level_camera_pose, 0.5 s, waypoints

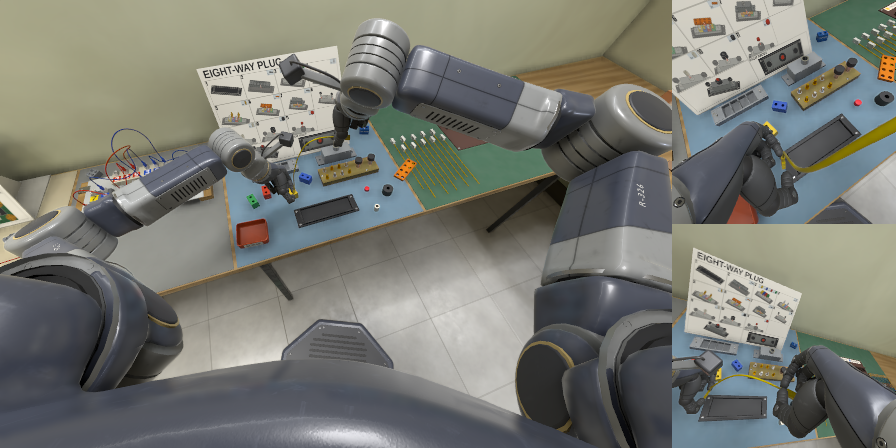R 5 349 409, -17 99 1, 9 0 100, 0, tips 19 37 107, 20 52 108, 7 45 63, -10 43 56, -22 42 51. L -120 550 401, 43 85 -32, 14 -41 -90, 13, tips 17 -27 107, 17 -67 108, 6 -43 74, -9 -40 66, -21 -39 59. Base. Camera 664, 0 87 49, 100 0 0
R501587352483599501509500600000t500500500i500500500m500500500r500500500l500500500 L470637350543585468514459410013t500500500i500500500m500500500r500500500l500500500 B500500500

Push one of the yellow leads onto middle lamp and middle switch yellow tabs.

Rt501505498i501494496m500499500 L470638351536584459500457410013i500501500m500500499
